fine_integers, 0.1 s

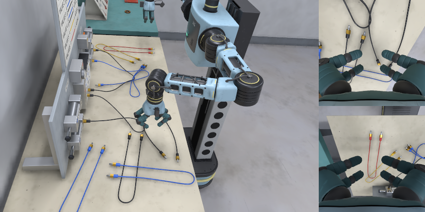R 288 -373 191, 0 0 -100, 1 100 0, 35, tips 19 -26 110, 19 26 110, -19 26 110, -19 -26 110. L 339 415 95, 0 -1 -100, -99 -17 1, 35, tips 19 26 110, 19 -26 110, -19 -26 110, -19 26 110. Base. Camera 483 1154 842, -17 -74 -65, -99 13 11
28792,-37304,19077,-94,-31401,-71,3522,1857,-2578,11006,1857,2564,10990,-1857,2597,11026,-1857,-2585,11012,33932,41538,9537,23920,-20233,23,3521,1857,2566,11025,1857,-2575,11001,-1857,-2589,11016,-1857,2584,11012,0,0,0

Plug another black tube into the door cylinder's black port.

28793,-37317,19071,-93,-31404,-61,3553,1857,-2624,11033,1857,2665,11009,-1857,2630,11042,-1857,-2649,11028,31654,45411,7397,26362,-16941,-105,3537,1857,2581,11031,1857,-2732,11015,-1857,-2655,11026,-1857,2635,11022,0,2,1
